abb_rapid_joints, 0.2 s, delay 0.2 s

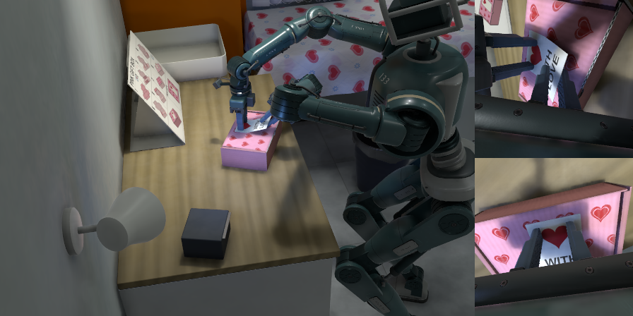R joints 107 1 -124 57 -57 73 46, 565 -22 88, 2 -1 -100, 0 -100 1, 36. L joints 104 10 -111 110 -128 77 20, 483 -24 102, 70 -3 -72, -72 0 -70, 14. Torso joints 276. Base. Camera 116 1440 1102, 25 -76 -60, -96 -26 -7
T_ROB_R: MoveAbsJ [107.0,0.9,-123.8,57.4,-57.5,73.3,46.3], vmax, fine, tool0;
T_ROB_R: g_MoveTo 35.9;
T_ROB_L: MoveAbsJ [104.1,9.6,-110.8,110.0,-127.9,77.4,20.0], vmax, fine, tool0;
T_ROB_L: g_MoveTo 13.7;
Set_torso [275.9];
Set_base [0.0,0.0,0.0];

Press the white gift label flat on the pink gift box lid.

T_ROB_R: MoveAbsJ [109.4,2.3,-123.4,61.8,-57.3,73.4,48.6], vmax, fine, tool0;
T_ROB_R: g_MoveTo 36.2;
T_ROB_L: MoveAbsJ [106.8,11.3,-108.0,115.0,-124.3,80.4,20.7], vmax, fine, tool0;
T_ROB_L: g_MoveTo 14.0;
